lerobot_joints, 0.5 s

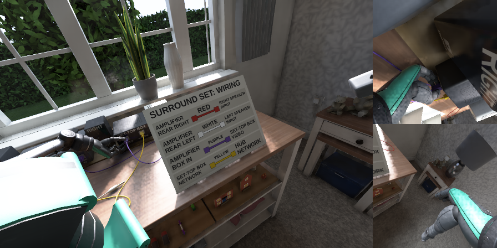R joints 71 17 -42 111 29 -113 51, 535 -41 198, 0 1 -100, 100 0 0, 96, tips 15 -12 123, 21 106 124, 4 106 125, -13 107 122, -28 104 102. L joints 109 128 -112 79 -43 54 -79, 283 709 57, 98 -14 -14, 14 -2 99, 9, tips 14 -36 123, 23 -59 125, 6 -60 125, -10 -43 56, -22 -42 51. Torso joints 166. Base. Head 46 25. Camera 166 66 466, 52 65 -55, 70 -70 -16
{"right_j1.pos": 70.9, "right_j2.pos": 16.9, "right_j3.pos": -42.5, "right_j4.pos": 111.4, "right_j5.pos": 28.7, "right_j6.pos": -113.3, "right_j7.pos": 50.8, "right_grip.pos": 100, "right_thumb_x.pos": 15.0, "right_thumb_y.pos": -12.0, "right_thumb_z.pos": 123.1, "right_index_x.pos": 21.1, "right_index_y.pos": 105.7, "right_index_z.pos": 124.2, "right_middle_x.pos": 4.0, "right_middle_y.pos": 106.2, "right_middle_z.pos": 125.3, "right_ring_x.pos": -12.5, "right_ring_y.pos": 106.7, "right_ring_z.pos": 121.6, "right_little_x.pos": -28.1, "right_little_y.pos": 104.4, "right_little_z.pos": 102.2, "left_j1.pos": 108.7, "left_j2.pos": 128.0, "left_j3.pos": -112.1, "left_j4.pos": 79.3, "left_j5.pos": -43.3, "left_j6.pos": 53.6, "left_j7.pos": -78.7, "left_grip.pos": 9, "left_thumb_x.pos": 14.2, "left_thumb_y.pos": -35.7, "left_thumb_z.pos": 123.4, "left_index_x.pos": 23.2, "left_index_y.pos": -59.2, "left_index_z.pos": 124.9, "left_middle_x.pos": 6.0, "left_middle_y.pos": -60.3, "left_middle_z.pos": 124.7, "left_ring_x.pos": -10.2, "left_ring_y.pos": -43.1, "left_ring_z.pos": 55.9, "left_little_x.pos": -22.0, "left_little_y.pos": -41.8, "left_little_z.pos": 50.8, "t1.pos": 165.7, "forward.pos": 0.0, "left.pos": 0.0, "turn_left.pos": 0.0, "pan.pos": 45.9, "tilt.pos": 24.7}

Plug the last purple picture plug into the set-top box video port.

{"right_j1.pos": 70.9, "right_j2.pos": 16.9, "right_j3.pos": -42.5, "right_j4.pos": 111.3, "right_j5.pos": 28.7, "right_j6.pos": -113.3, "right_j7.pos": 50.8, "right_grip.pos": 100, "right_thumb_x.pos": 14.9, "right_thumb_y.pos": -11.9, "right_thumb_z.pos": 123.1, "right_index_x.pos": 21.1, "right_index_y.pos": 105.6, "right_index_z.pos": 124.3, "right_middle_x.pos": 3.9, "right_middle_y.pos": 106.2, "right_middle_z.pos": 125.3, "right_ring_x.pos": -12.6, "right_ring_y.pos": 106.7, "right_ring_z.pos": 121.6, "right_little_x.pos": -28.2, "right_little_y.pos": 104.3, "right_little_z.pos": 102.2, "left_j1.pos": 107.0, "left_j2.pos": 127.3, "left_j3.pos": -110.9, "left_j4.pos": 79.7, "left_j5.pos": -44.5, "left_j6.pos": 52.9, "left_j7.pos": -77.2, "left_grip.pos": 0, "left_thumb_x.pos": 18.3, "left_thumb_y.pos": -49.6, "left_thumb_z.pos": 118.5, "left_index_x.pos": 22.2, "left_index_y.pos": -51.6, "left_index_z.pos": 122.3, "left_middle_x.pos": 5.4, "left_middle_y.pos": -53.8, "left_middle_z.pos": 122.0, "left_ring_x.pos": -10.8, "left_ring_y.pos": -43.4, "left_ring_z.pos": 55.6, "left_little_x.pos": -21.6, "left_little_y.pos": -41.8, "left_little_z.pos": 50.7, "t1.pos": 165.7, "forward.pos": 0.0, "left.pos": 0.0, "turn_left.pos": 0.0, "pan.pos": 46.0, "tilt.pos": 24.8}
